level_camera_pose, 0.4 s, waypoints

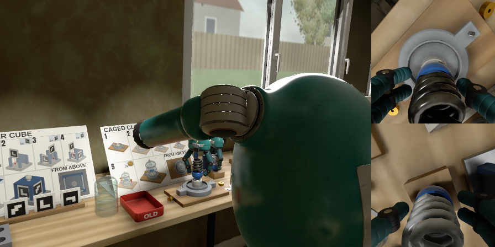R 159 451 1317, 1 100 -1, -25 1 97, 56, tips 0 -37 145, 12 36 146, -12 37 147. L 61 408 1109, -1 100 1, -97 -2 25, 52, tips 0 36 146, 12 -33 146, -12 -33 147. Base. Camera 512, 0 19 98, 100 -3 0
R540613579501600499475501597056t500500500i500500500m500500500 L515602527499600501403498525052t500500500i500500500m500500500 B500500500

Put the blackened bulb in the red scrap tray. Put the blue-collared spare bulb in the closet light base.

R540613579501600499475501597057m500500499 L515602527499600501457499590052i500499500m500499500
